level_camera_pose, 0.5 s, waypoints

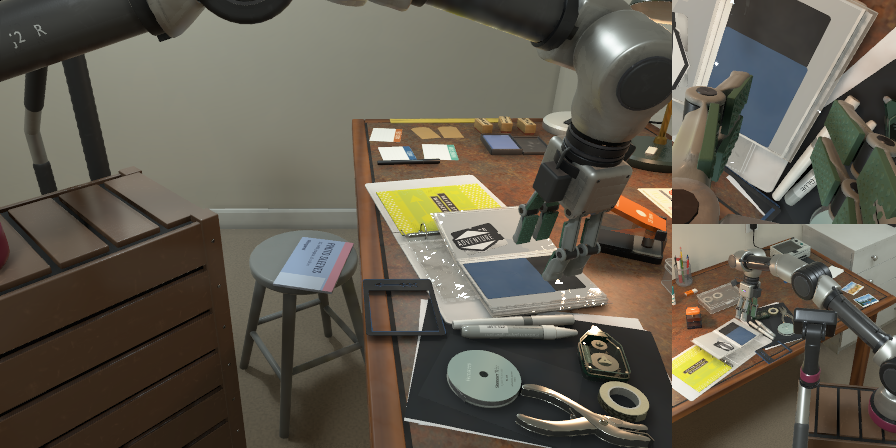R 269 349 586, -6 97 23, 29 24 -93, 56. Camera 440, 0 47 88, 100 1 0
R567587397494597523529524407056

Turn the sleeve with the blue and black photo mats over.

R566600397493597523529524407056
